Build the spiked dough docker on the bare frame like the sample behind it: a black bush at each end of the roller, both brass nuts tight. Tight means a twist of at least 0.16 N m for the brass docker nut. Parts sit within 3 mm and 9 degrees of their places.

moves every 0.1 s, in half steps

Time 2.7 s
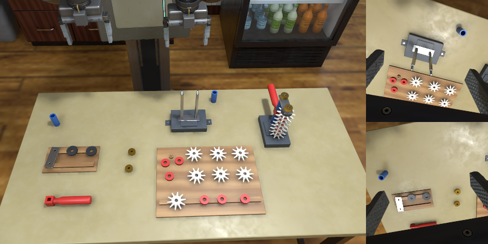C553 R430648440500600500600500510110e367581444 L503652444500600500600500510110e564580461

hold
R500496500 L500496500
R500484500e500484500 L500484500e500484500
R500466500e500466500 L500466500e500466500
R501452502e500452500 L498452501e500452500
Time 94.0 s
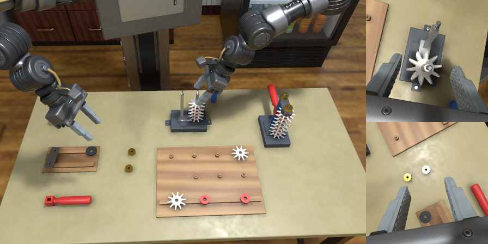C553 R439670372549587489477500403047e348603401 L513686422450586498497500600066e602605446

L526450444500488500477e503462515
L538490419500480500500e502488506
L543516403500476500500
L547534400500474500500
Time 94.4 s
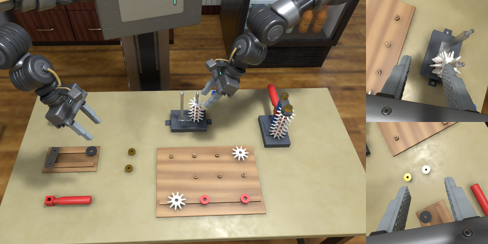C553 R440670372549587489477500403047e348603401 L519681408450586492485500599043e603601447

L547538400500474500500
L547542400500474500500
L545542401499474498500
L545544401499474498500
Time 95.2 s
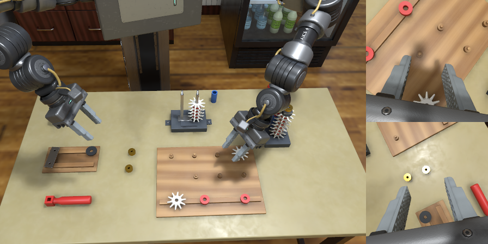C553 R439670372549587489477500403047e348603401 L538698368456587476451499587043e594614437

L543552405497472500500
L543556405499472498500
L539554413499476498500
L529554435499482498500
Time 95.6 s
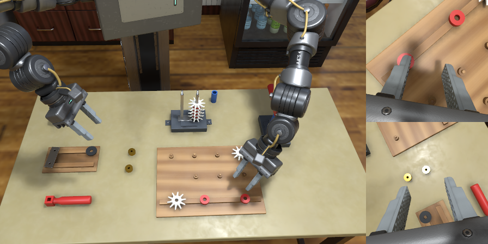C553 R440670372548587489477500403047e348603401 L546709349461587469436499577043e583624429

L519548457499488498500
L508530480
hold
hold
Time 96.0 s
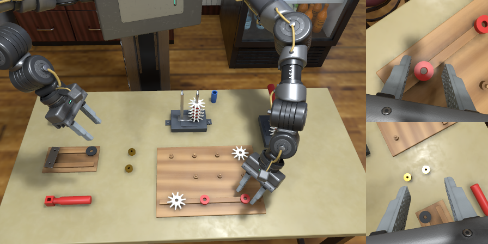C553 R440670372549587489477500403047e348603401 L548715343463587467432499573043e577630426

hold
L500500500
L502510499
L503524500
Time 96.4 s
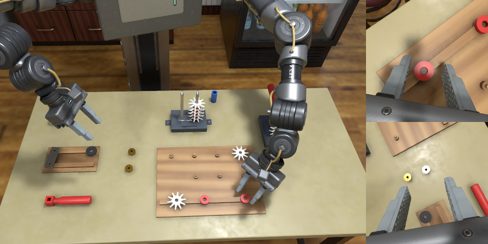C553 R439670372549587489477500403047e348603401 L549715343463587466432500573043e577630426

L501532502
L500530500
L497520500
L500510500
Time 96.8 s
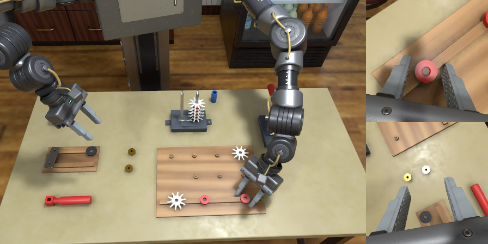C553 R440670372549587489477500403047e348603401 L549721343463587466432500573043e575634426

L501504502
hold
L500500500500500500460
L500500500500500500460
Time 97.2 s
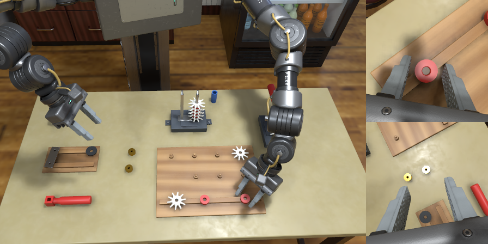C553 R440670372549587489477500403047e348603401 L549722343463587466432500573043e575634426

L500500500500500500460
L500500500500500500460
L500500500500500500470
hold
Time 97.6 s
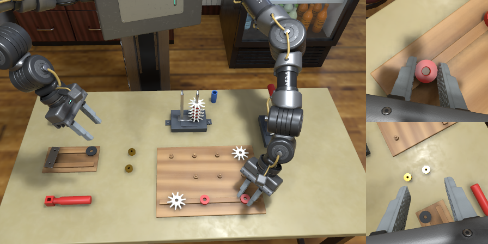C553 R439670372549587489477500403047e348603401 L549722343463587466432500573029e575635426

hold
hold
L501478502
L497454507
L487434529500508500500
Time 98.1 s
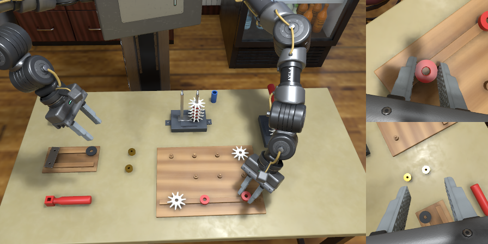C553 R440670372549587489477500403047e348603401 L548716344463587466432500573029e577631426

L472428554500520500500
L464432577500526500500
L458440586501530502500
L456446593501530502500
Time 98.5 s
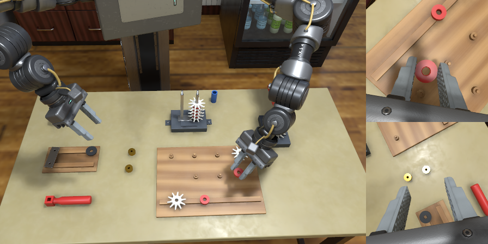C553 R440670372549587489477500403047e348604401 L541703359458587473446501584029e589620433

L456448593501530502500
L456452593501530502500
L455454596501532502500
L455454596501532502500e524458527
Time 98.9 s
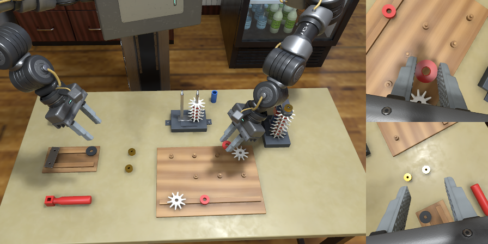C553 R439670372549587489477500403047e348604401 L532693378453586482465501594029e597612440

L455454596503530500500e515458521
L454454597503530500500e511460519
L454456597502530499500
L454458597500532500500
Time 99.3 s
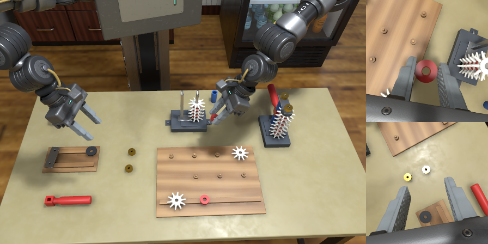C553 R439670372549587489477500403047e348603401 L523684398451587492484501599029e600604444

L455460596501532502500
L455464596503530500500
L454468594503528500500e495470503
L461484582501524502500
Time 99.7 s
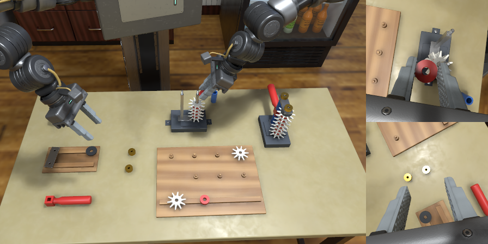C553 R440670372549587489477500403047e348603401 L515677417450587502505500600029e601598446

L471502563501516502500
L483512534
L495514513
hold
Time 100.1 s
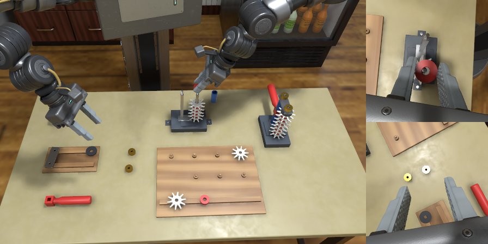C553 R440670372549587489477500403047e348603401 L512679423450586505509500600029e600599446

hold
hold
L498510501
L500524500
L500540500
